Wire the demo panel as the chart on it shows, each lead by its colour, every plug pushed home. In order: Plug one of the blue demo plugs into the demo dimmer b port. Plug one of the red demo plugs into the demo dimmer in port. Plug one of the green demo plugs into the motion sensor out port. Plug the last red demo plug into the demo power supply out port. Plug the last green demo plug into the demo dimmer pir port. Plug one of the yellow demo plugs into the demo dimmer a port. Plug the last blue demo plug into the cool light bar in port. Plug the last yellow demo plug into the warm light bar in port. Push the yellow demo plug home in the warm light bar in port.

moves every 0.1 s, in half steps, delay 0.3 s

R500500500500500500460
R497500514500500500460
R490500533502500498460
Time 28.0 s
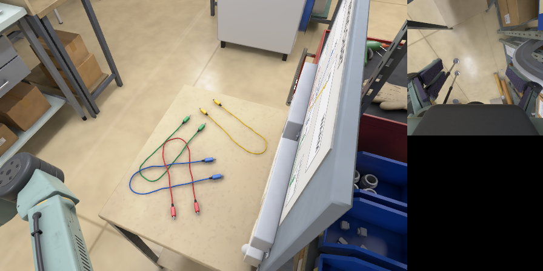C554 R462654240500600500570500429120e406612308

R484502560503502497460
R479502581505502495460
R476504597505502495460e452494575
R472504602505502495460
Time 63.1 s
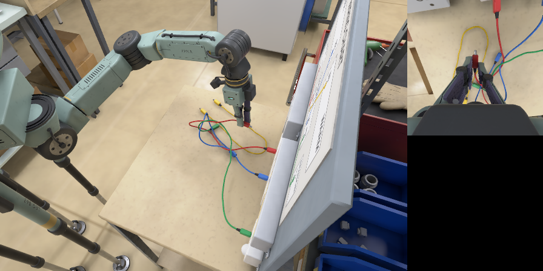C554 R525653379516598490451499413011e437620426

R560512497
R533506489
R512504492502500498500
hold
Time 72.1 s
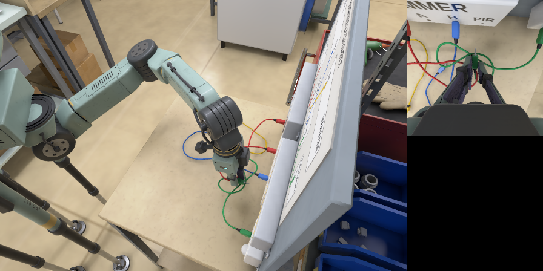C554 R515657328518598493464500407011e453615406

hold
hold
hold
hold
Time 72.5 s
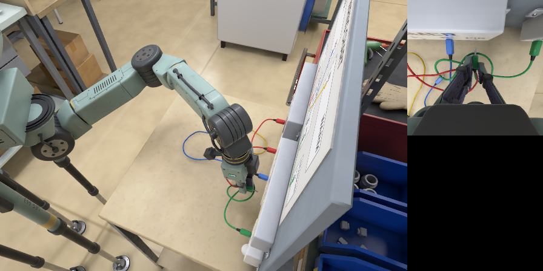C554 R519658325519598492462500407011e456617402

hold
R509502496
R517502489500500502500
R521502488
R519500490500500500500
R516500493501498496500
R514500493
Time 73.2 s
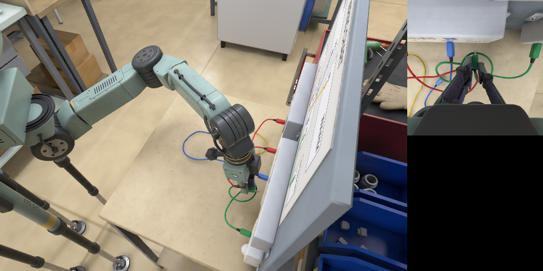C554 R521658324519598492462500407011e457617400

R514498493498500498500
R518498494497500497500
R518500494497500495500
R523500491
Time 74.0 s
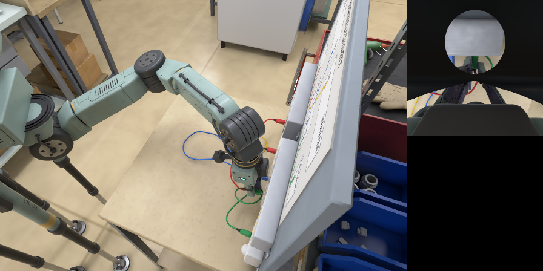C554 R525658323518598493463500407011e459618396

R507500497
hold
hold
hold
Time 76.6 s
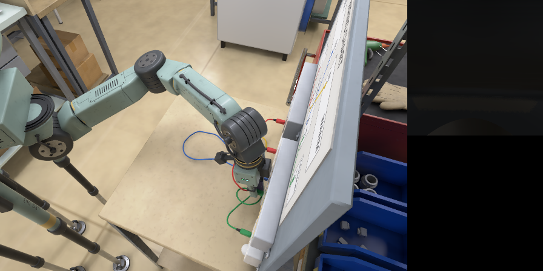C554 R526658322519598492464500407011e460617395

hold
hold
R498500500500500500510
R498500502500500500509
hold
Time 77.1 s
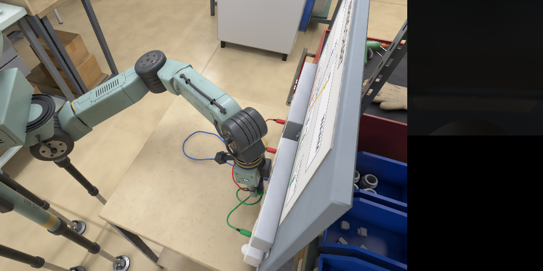C554 R526658322519598492464500407011e459617396

hold
hold
hold
R488482506
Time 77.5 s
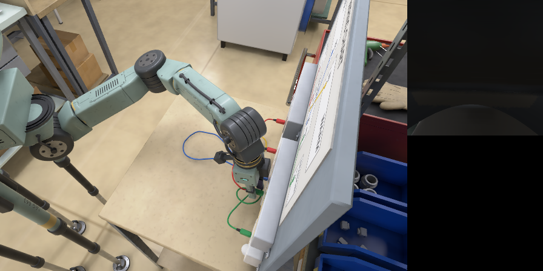C554 R526658322519598493464500407020e459617396

R476464515500494500500
R464450541500472500500e468460534
R460448567500446500500
R464454586500424500500
R468462595500412500500e451456542
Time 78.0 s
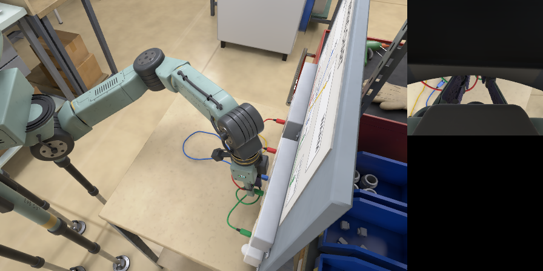C554 R523654323519598493466500406020e458616397

R467466599500406500500e448454539
R467470601500406502500e451464536
R467478601500404502500e465490535
R469490600500406502500e467498536
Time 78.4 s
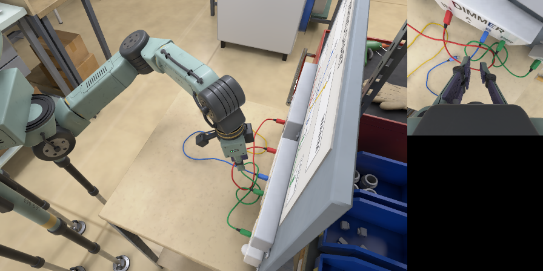C554 R517646337521598501505500400020e449607407

R469504600502406500500
R467514597502408500500
R467528597500408502500e457494535
R467540597500408502500e457498535
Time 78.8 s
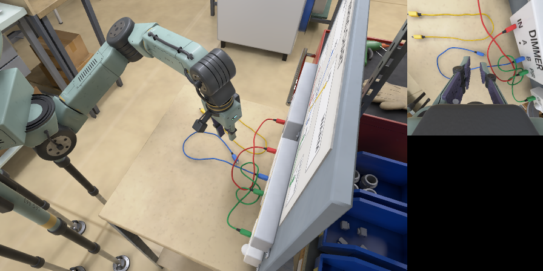C554 R509640360515598514572499430020e440603415

R467550597502406502500e457504535
R468556593502410500500e461510534
R469558589500412500500e461512534
R471554584500418500500e462514532
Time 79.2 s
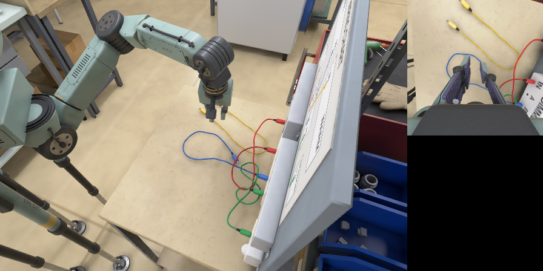C554 R502645380503598520599499489020e431601422

R476542568500432500500e470510524
R485530548500454500500
R492516525500474500500
hold
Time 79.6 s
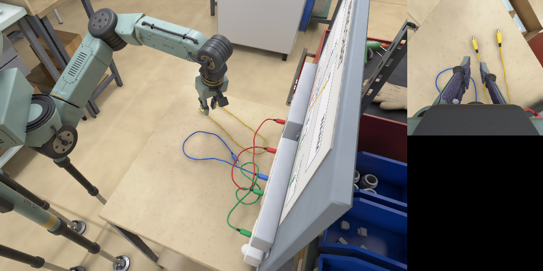C554 R496657398490598518587500549020e422604430

R500500500
hold
hold
R500518500
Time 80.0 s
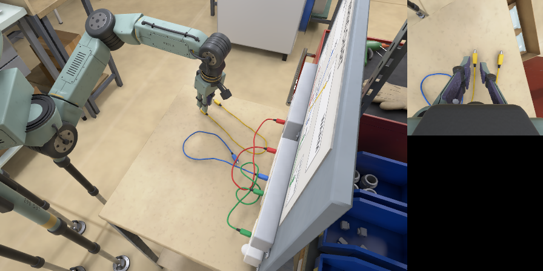C554 R494661405486598515574500568020e420605432

R498536500
R498544500
R500538500
R500526500
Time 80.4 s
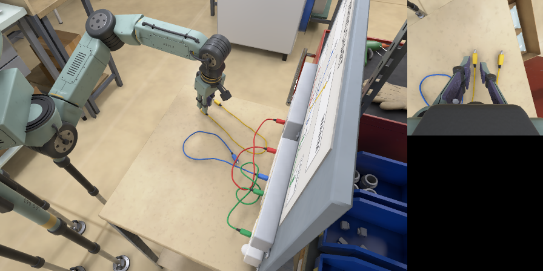C554 R494663405486598515574500567020e420606432

R500516500
R500508500
R500504500
hold
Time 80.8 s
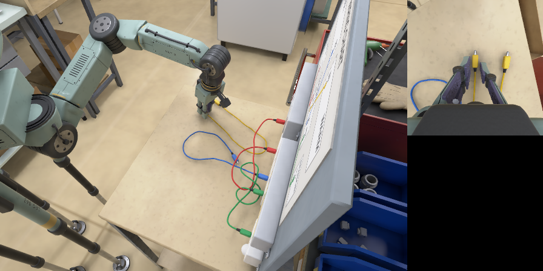C554 R494670405486598515574500567020e420609434

R500500500500500500480
hold
hold
hold
hold
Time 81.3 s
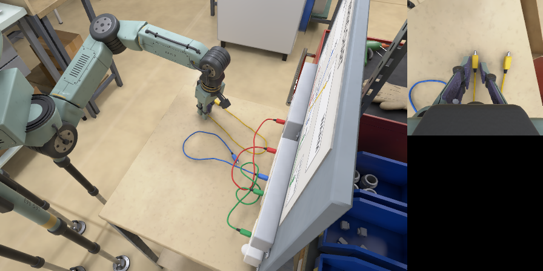C554 R494671405487598515574500567020e420610434

hold
hold
hold
hold
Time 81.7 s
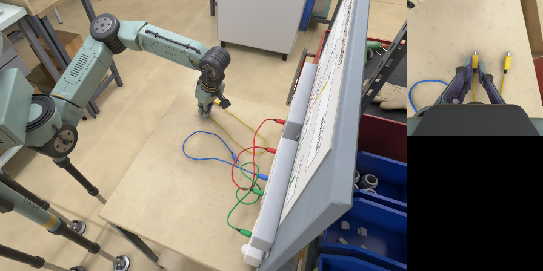C554 R494671405486598515574500567012e420610434

hold
R500476500500502502500
R499452496500508502500e498474489
R497426477500530500500
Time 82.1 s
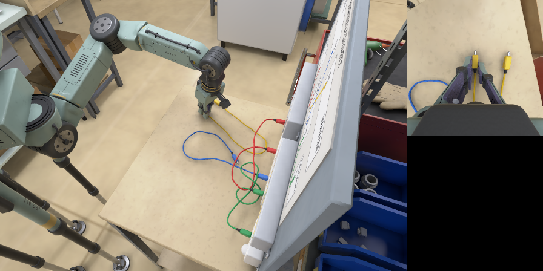C554 R494671405486598515574500567011e420610434

R494416455500554500500
R491416441500576500500
R491420432500586502500e504474482
R492424428500592502500e506476483
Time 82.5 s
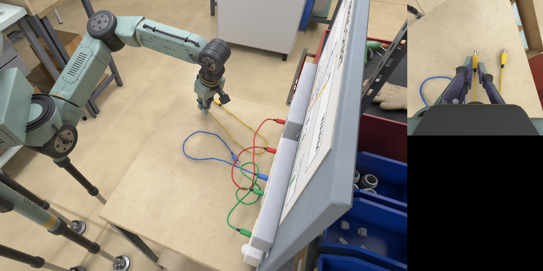C554 R493662403487598516580500560011e420606432

R496426427500592500500e512484482
R506440430500592500500e520496484
R516452430500594502500e533506483
R528468431500594502500e541514483
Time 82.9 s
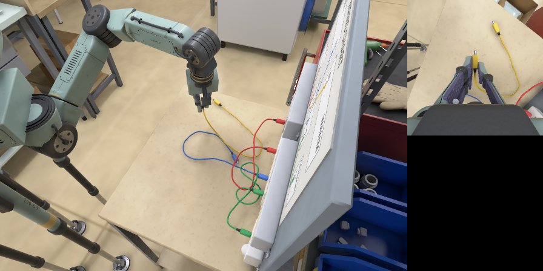C554 R492645390499598520600500505011e420600429

R540482431500594500500e548522480
R554500434500594500500e552530479
R566514435500596500500e559538475
R576528435498594500500e562544471
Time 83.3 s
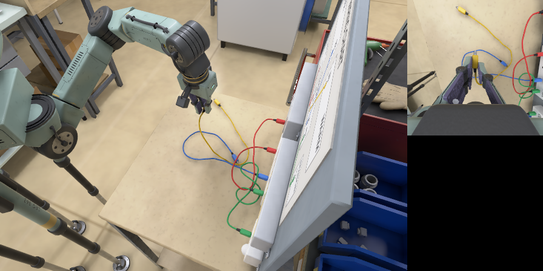C554 R494635375511598517582501442011e426601425

R582536437498594500500e563550467
R584538437498592500500e562548461
R584544437498590498500e562548455
R576560448500568498500e550548460
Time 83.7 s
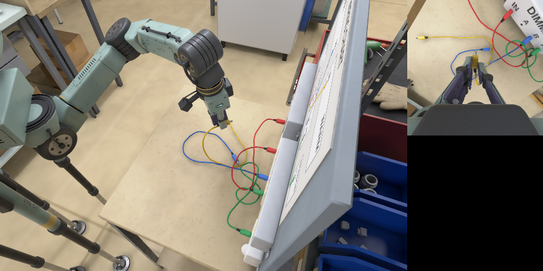C554 R507636361519598506528501404011e438608420

R562574461500542498500e538548470
R539568480498518498500e522538486
R520554492
R507532497
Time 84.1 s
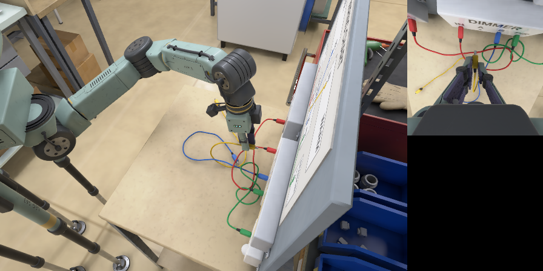C554 R524646349518598494469500405011e451617411

hold
hold
hold
hold
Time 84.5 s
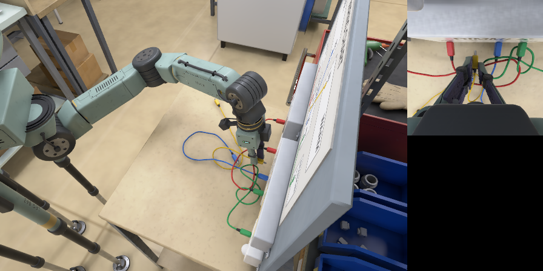C554 R529657346519598492461500408011e454624409

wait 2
R511500498
R522500495500498500500
R527500492500498498500
R522500493
R516500493499500496500
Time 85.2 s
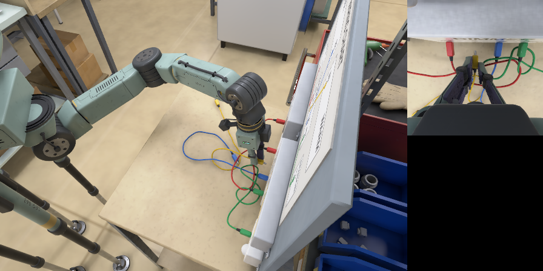C554 R530657346519598492462500408011e454624409

R516502493
R518502494499500496500
R520502494
R518502494
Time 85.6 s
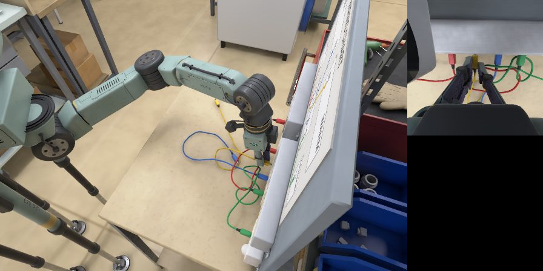C554 R534657345519598492462500407011e456624405

hold
R504502499498498498500
R500500502500498500500
R498500502500500500500
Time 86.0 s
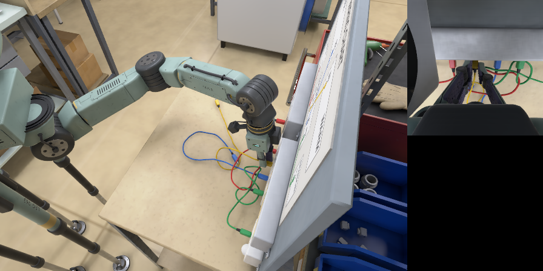C554 R535657344519598492462500407011e457624404

hold
hold
R498500502500500500510
R498500502500500500509
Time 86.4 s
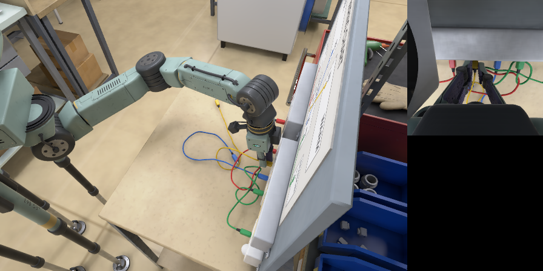C554 R535657344519598493463500407011e457624404

hold
hold
hold
hold
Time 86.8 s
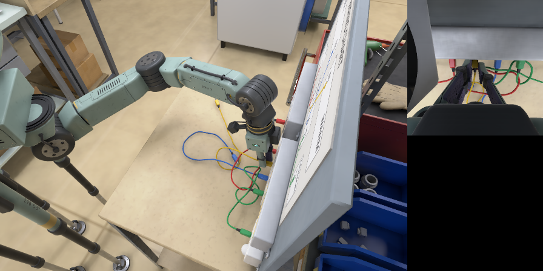C554 R535657344520598493462500407015e457624404

R491486504
R479470510498502502500e486482515
R458458521498516502500
R441456532500532500500
R431468540500552500500
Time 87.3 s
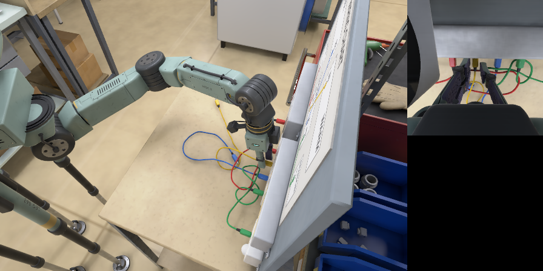C554 R534656345519598492462500407020e456624405

R433488542500568500500
R449514544500576500500e468532548
R469532538500574500500e477538536
R483534529500558502500
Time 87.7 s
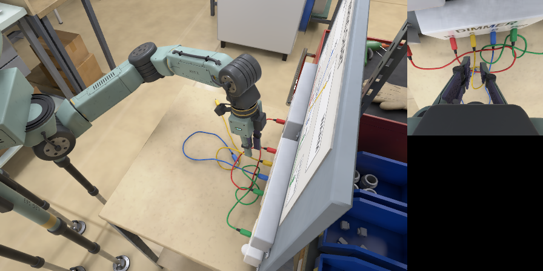C554 R525648349518598489449500414020e450622413

R492526519500538502500
R498516510500520502500
hold
hold
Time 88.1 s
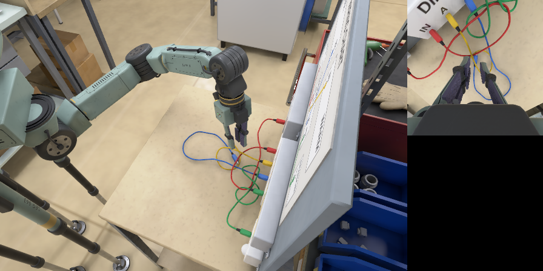C554 R516652358510598481412500453020e445629421

hold
hold
R492504519500500498500e479488518
R483508539502500498500e462478532
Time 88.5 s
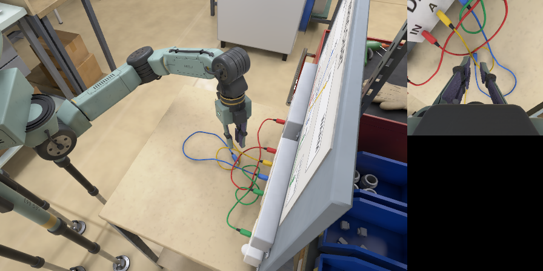C554 R516654359508598480408499461020e445631422

R478516552e457486537
R479524547502500500500
R487540530
R495548513
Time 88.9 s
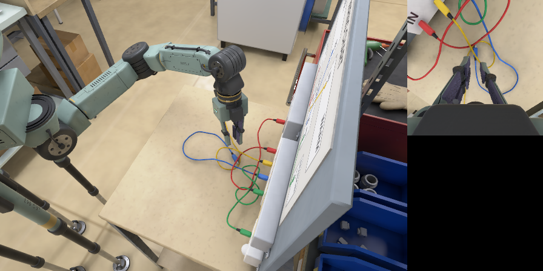C554 R513655364509598481408501461020e441629425

R500552502
R501550496
R505538487
R509524477
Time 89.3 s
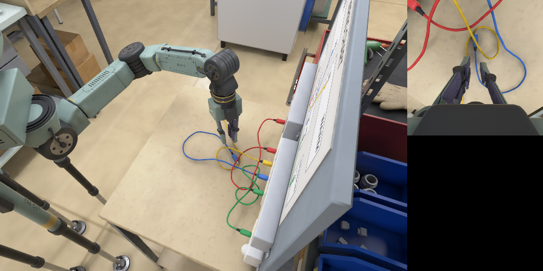C554 R511664369509598481408501461020e436632430

R513512468e518496486
R514504466
R514500466
R513500472
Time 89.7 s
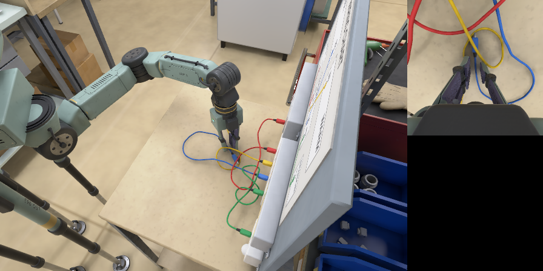C554 R512671366508598481408500461020e437637429

R508500483
R504500493
hold
R500502500500500500490
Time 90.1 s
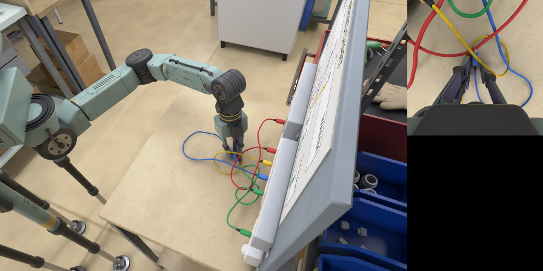C554 R515671360508598481408500461020e442636426

R500502500500500500490
R500500500500500500490
R500500500500500500492
R500500500500500500494
R500500500500500500494
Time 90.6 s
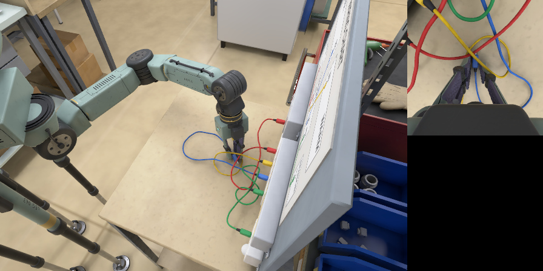C554 R515671360508598482408501461016e442636425

R500500500500500500494
hold
hold
hold
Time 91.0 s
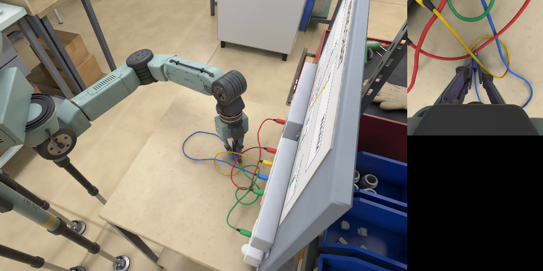C554 R515671360508598482408501461011e442636425

R493484511
R489466522
R486440534e483466511
R489422532e484458507
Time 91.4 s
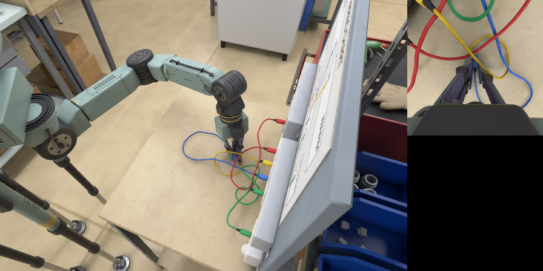C554 R515671360508598482408501461011e442636425

R497406520500490502500e495446493
R512404503500476502500e509440477
R527406488500458500500e518436465
R539410480500442500500e523432454
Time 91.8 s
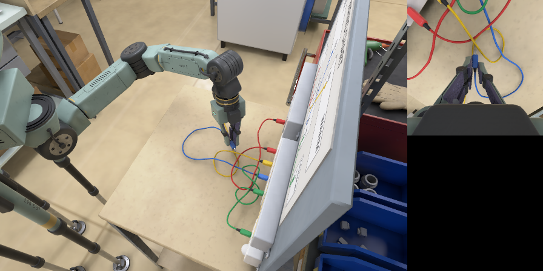C554 R513658366509598481408501461011e439630427

R546414478500434500500e523430446
R549414476500432498500e522430439
R551420475500436498500e524436432
R553432475500444498500
